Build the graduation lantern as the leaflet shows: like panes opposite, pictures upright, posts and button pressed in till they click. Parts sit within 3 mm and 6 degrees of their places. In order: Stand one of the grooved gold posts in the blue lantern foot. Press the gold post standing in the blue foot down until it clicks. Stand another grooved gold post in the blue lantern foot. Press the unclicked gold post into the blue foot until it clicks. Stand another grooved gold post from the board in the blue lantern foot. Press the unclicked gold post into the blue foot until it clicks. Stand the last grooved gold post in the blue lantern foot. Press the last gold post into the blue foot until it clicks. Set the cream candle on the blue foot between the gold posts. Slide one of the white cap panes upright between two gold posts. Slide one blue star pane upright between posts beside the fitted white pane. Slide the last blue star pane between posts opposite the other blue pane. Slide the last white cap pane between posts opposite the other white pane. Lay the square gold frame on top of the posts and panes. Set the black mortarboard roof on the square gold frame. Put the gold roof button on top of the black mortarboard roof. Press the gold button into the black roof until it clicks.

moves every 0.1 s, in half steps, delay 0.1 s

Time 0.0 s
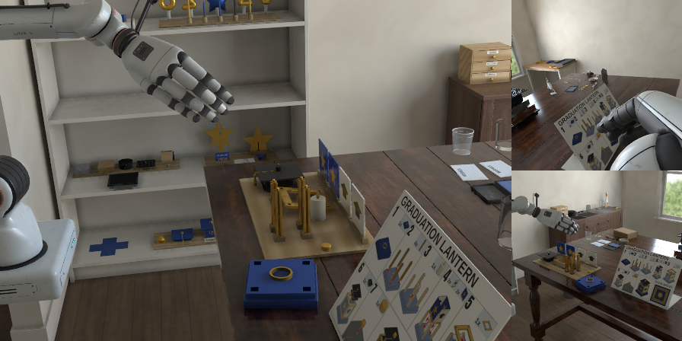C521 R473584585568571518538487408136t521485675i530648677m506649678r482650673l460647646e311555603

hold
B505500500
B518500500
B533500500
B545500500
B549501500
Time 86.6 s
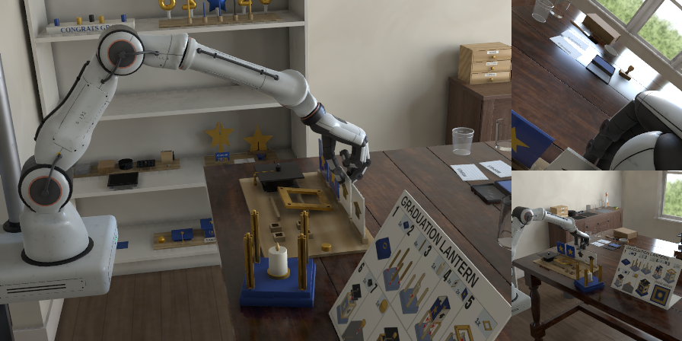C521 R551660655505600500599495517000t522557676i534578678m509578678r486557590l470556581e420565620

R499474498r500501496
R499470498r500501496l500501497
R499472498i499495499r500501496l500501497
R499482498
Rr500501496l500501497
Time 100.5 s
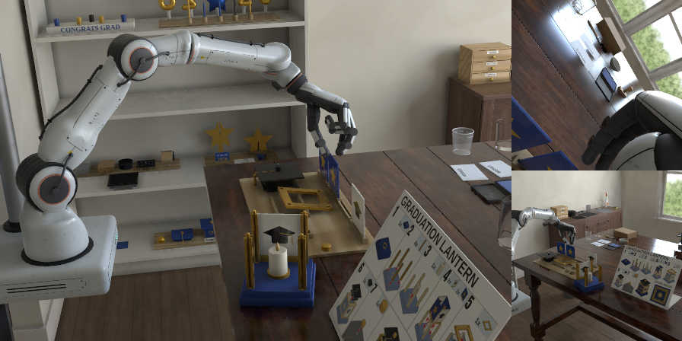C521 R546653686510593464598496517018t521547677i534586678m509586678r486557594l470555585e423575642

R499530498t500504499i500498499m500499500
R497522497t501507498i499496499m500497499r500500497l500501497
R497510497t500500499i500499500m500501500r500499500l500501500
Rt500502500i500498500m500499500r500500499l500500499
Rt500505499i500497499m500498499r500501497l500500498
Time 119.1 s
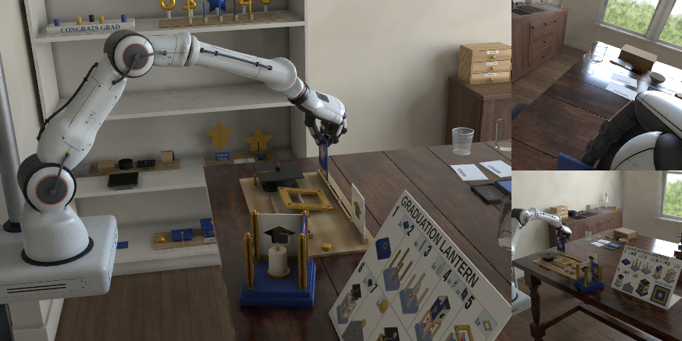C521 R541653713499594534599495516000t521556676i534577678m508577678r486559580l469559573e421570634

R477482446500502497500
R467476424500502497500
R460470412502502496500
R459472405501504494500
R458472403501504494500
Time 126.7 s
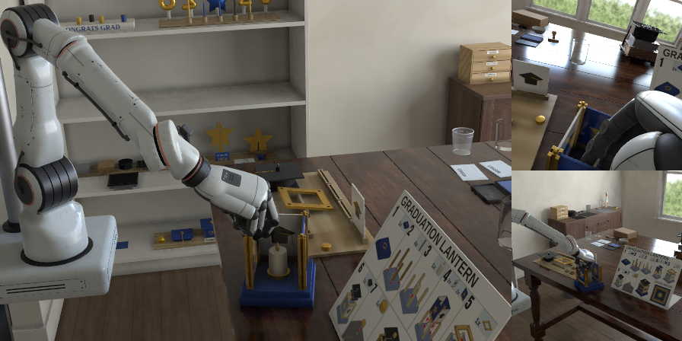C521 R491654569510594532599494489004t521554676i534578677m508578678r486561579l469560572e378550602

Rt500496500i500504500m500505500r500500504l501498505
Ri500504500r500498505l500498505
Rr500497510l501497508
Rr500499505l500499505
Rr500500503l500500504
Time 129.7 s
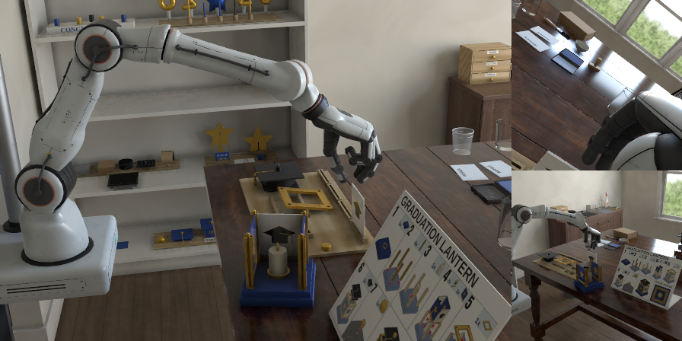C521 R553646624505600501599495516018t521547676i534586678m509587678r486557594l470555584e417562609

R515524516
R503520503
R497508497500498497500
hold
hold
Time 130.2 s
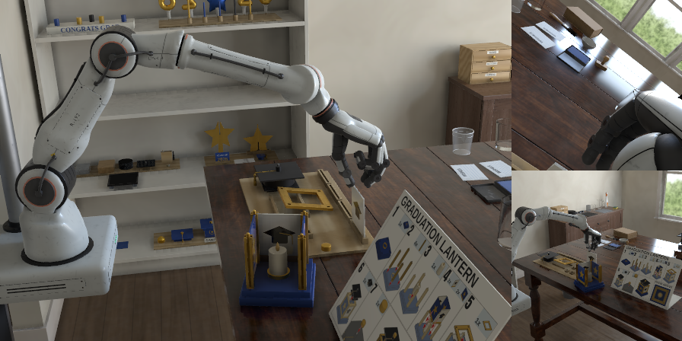C521 R556649626504600500598496517018t521547676i534586678m509587678r486557594l470555584e420564610

hold
hold
hold
R496498498
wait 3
R497506500500502500500
R497518500
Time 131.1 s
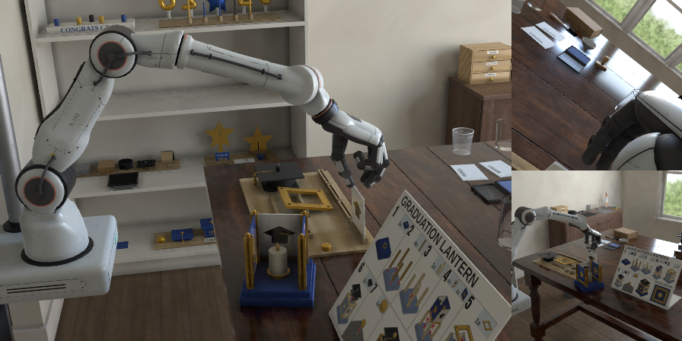C521 R555650626505600500599495517018t521547676i534586678m509587678r486557594l470555584e420564610

R497532497
R497538497t501502500i500499500m500498500
R499532498t501501500i500501500m500499500
R497522500t501505499i500499500m500498499r500500498l500500498
R497508500t500503500i500497500m500497500r499500500l500500501
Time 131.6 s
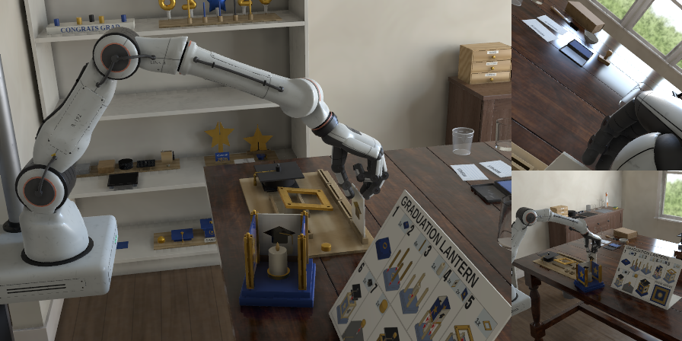C521 R555658625504600500599496516016t521548676i534586678m509585678r486557594l470555584e422565610

Rt500502500i500499500m500499500l501500500
Rt500504499i499498499m500498499r500500498l501501498
Rt500502500i500497500m500497500r500500501l501500500
Rt500502501i500497501l500500501
Rm500497501r500500502
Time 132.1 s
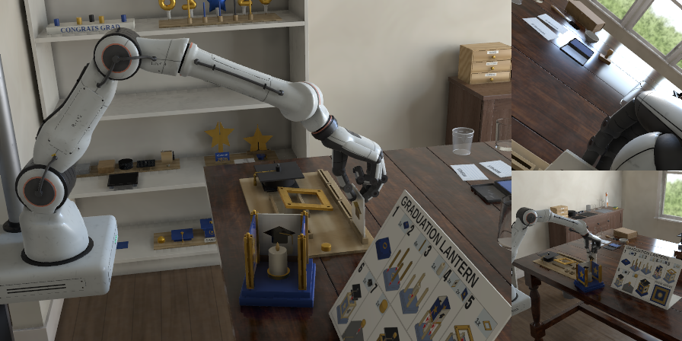C521 R555659626504600500599496516008t522553676i534582678m508581677r486557593l470556584e422565610

Rt500503500i500496500m500496500
Rt500505500i500494500m500496500
Rm500495500
Rt500499500i500495500m501500500
Rt500503498i499499499m500499499r500500499l501500499
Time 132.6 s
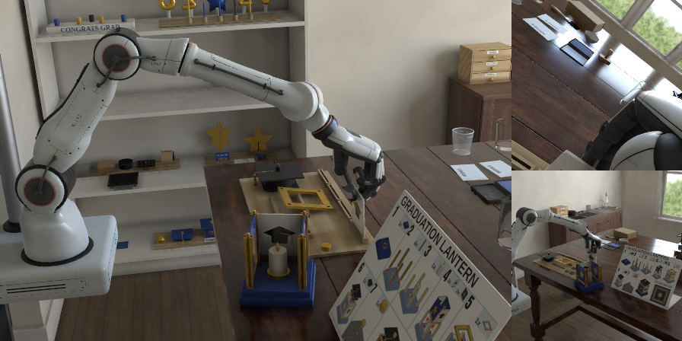C521 R555659626505600500599495516001t522554677i534577679m509577678r486557594l470556585e422565610

Rt500508497i499498498m500498498r500500496l501500497
Rt501512496i499498498m499496498l501500496
R499496498t501510497i499496498r500500496l501501496
R499486498r500500496l501501496
R499476498r500500496
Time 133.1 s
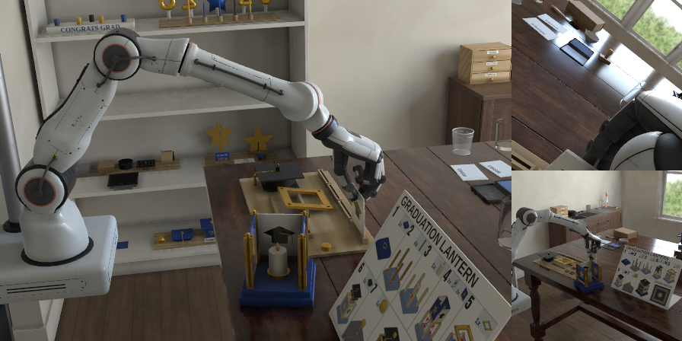C521 R555658625504600500599496516000t521556676i533577678m508577677r486557589l470556580e422565610

R497468500r500501496l500501497
R497472500r500501496l500501497
R497482500
R499494498r500501496l500501497
hold
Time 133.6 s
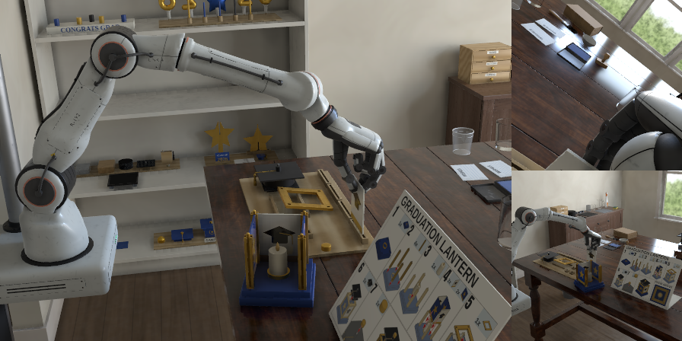C521 R555653626505600500599495516000t521556676i533577678m508577677r486558583l470558575e421564610

Rr499501497l500501497
R497496500
R497486500500502500500r499502498l500501499
R496474498500506497500
R491456492501514492500
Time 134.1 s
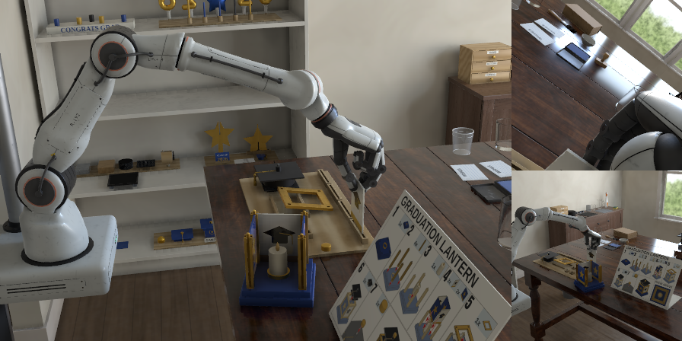C521 R555651625505600500599495514000t521556676i533577678m508577677r486560580l469560572e420564610

R487446487501518489500
R482446484501520489500
R479454481501520489500
R479462481500520487500
R479468481501520489500
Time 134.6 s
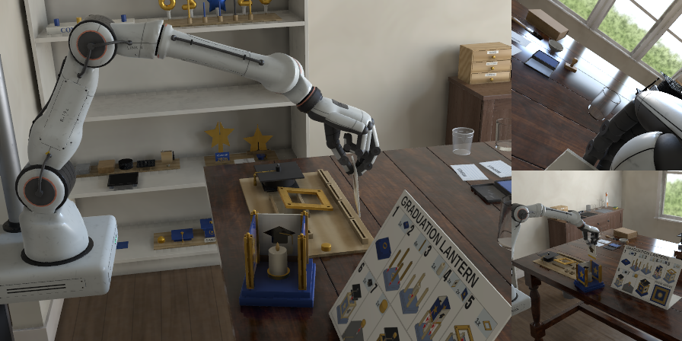C521 R551638621517599500598483495000t521556676i533577678m508577677r485560580l469560572e407557610

R478470479502520490500
R477472478501520492500
R478474476501520492500
R477476475501520492500
R472476471502524493500
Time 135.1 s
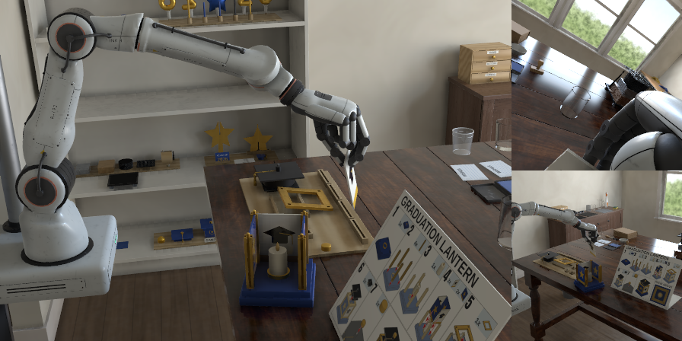C521 R546631615526596499594474476000t521556676i533577678m508577677r485560580l469560572e397553610

R469474468503528495500
R467472465502534496500
R464472462502536496500
R463474460500536497500
R462476459502538499500
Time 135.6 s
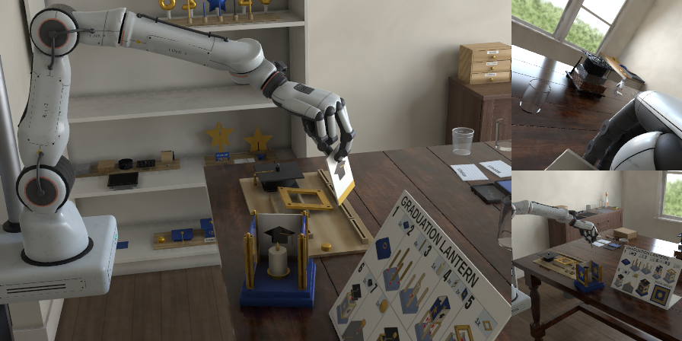C521 R538624605530595493580471448000t521556676i533577678m508577677r485560580l469560572e389551609

R463478460502538499500
R463480460500538500500
R462482459500538500500
R463482460500538500500
R465480459500538500500
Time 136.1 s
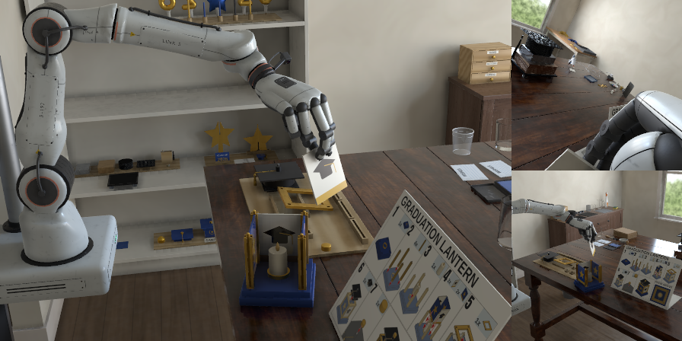C521 R528618594529594485556470423000t521556676i533577678m508577677r485560580l469560572e386550610

R465480459498538501500
R465482459497538503500
R463484460494538505500
R464486462491536508500
R466488461489536509500
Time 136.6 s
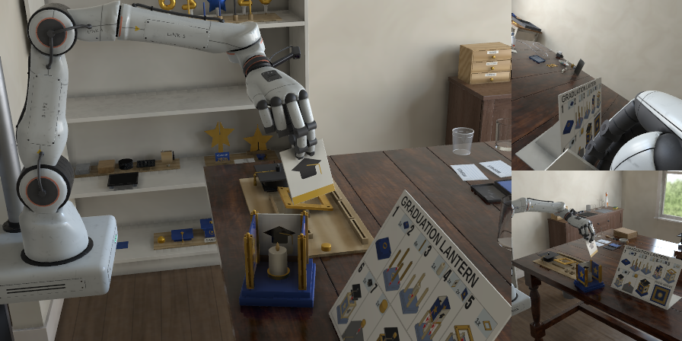C521 R518613582521594473527467409000t521556676i533577678m508577677r485560580l469560572e390551610

R466490461488536510500
R466496461486534511500
R466506458486534514500
R465520456484534515500
R472538466486530511500
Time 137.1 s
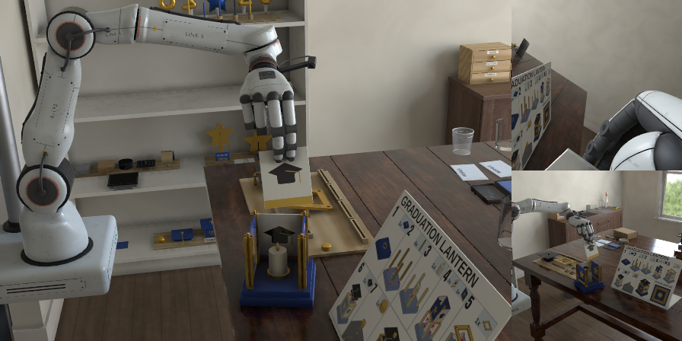C521 R508613570502590457501457410000t521556676i533577678m508577677r485560580l469560572e400554612

R481550479489524509500
R488546489492514506500
R495534497498506504500
R496518498
hold
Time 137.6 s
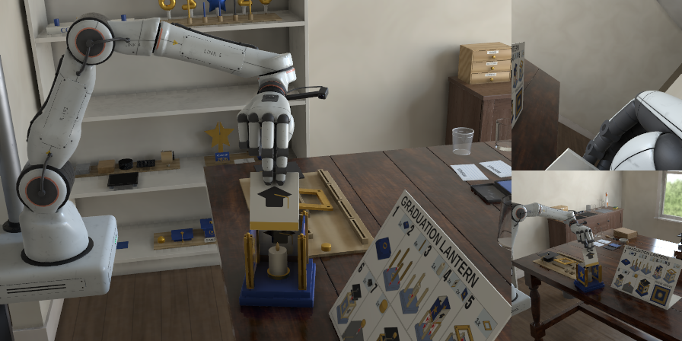C521 R505623567493588453492453412000t521556676i533577678m508577677r485560580l469560572e408557613

Rt500508498r500501499
hold
hold
R498498494499500498500
R500496490
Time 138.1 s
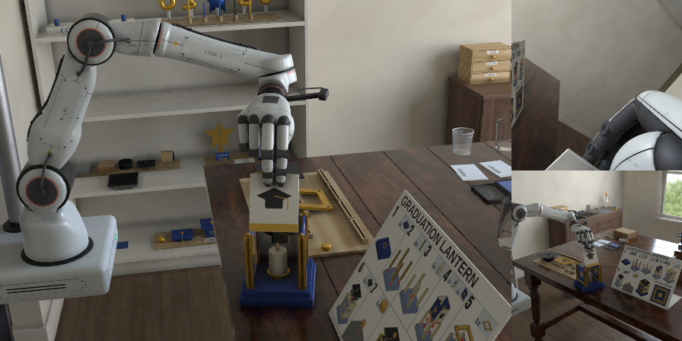C521 R505623567493588453492452412000t521556676i533577678m508577678r486561579l469560572e408557613

hold
R499498496
R499504498
R497510500
R497512500
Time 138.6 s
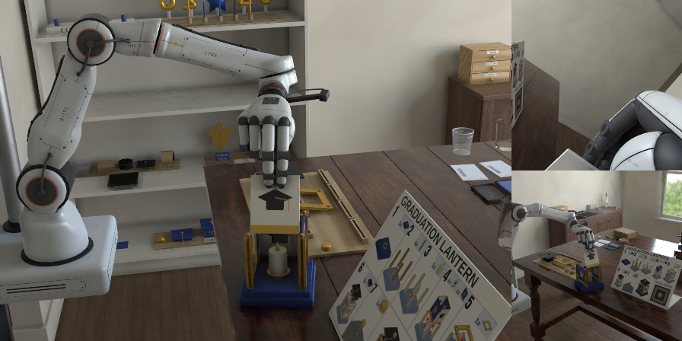C521 R505624566494588453492452412000t521556676i533577678m508577678r486561579l469560572e408557612

R497508497502498499500
R496500485513500497500
R493492472526500497500
R494486464532500498500m500495498
R494488464532500498500
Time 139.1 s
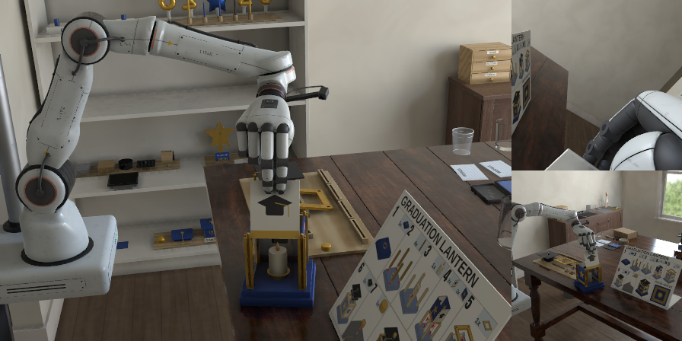C521 R505625561495594467491467406000t521556676i533577678m508577678r486561579l469560572e405556609

R496492467530500496500
R496494470527500496500
R496496473520500497500
R495500481513500497500
R497500493506498498500
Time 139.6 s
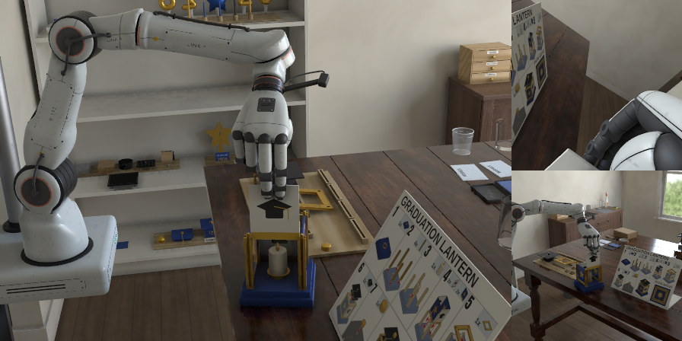C521 R504624555497599489491489401000t521556676i533577678m509577678r486561579l469560572e402555605

hold
hold
hold
hold
R497510500
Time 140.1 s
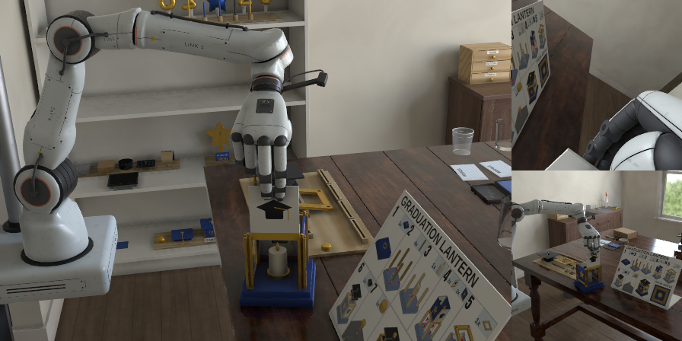C521 R504624555498599490491490401000t521556676i533577678m509577678r486561579l469560572e401554604

R497526500
R497548500
R497566500
R497576500502502499500
R497576500
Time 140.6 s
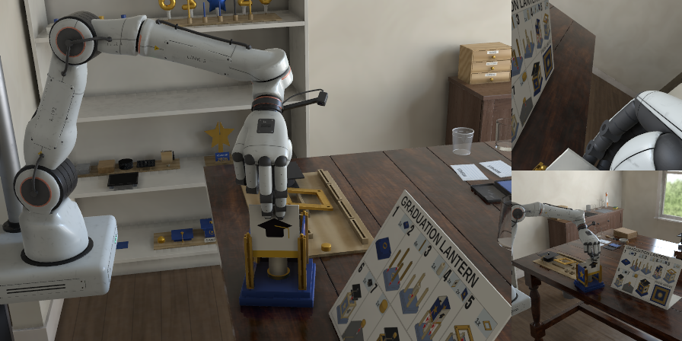C521 R504639555498599490491490401000t521556676i533577678m509577678r486561579l469560572e404555604

R496564498
R497550500
R497536500
R497522500501500502500t501506498i500497499m500496498
R497510500t500502499i500499499m500499499
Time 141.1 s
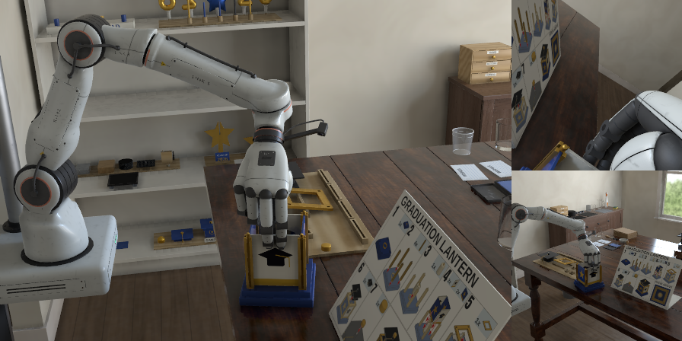C521 R504653555497600491491491401000t521556676i533577678m509577678r486561579l469560572e407557604

Rt500499500i500501500m500501500
Rt500499500i500502500m500502500
Rt500498500i500502500m500502500
Rt500497500i500503500m500503500
Rt500495500i500504500m500505500r500499502l500499502
Ri500504500r500496504l500500504
Rr500497509l500498505
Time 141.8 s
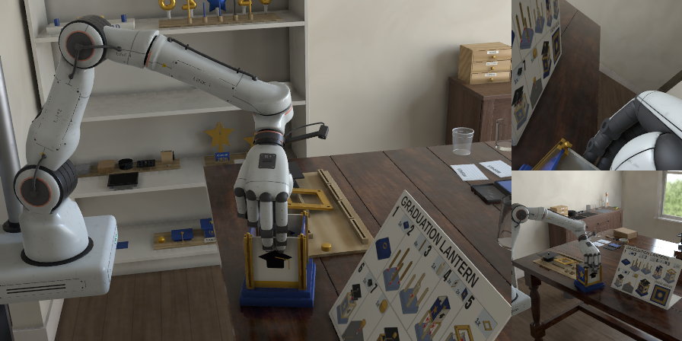C521 R504653555497600491491491401010t521551676i534582678m509582678r486560580l468559573e408557604

Rr500499506l501497508
Rr500500504l501498505
Rr500500503
Rr500500503l501500502
Rr500500503l501500502
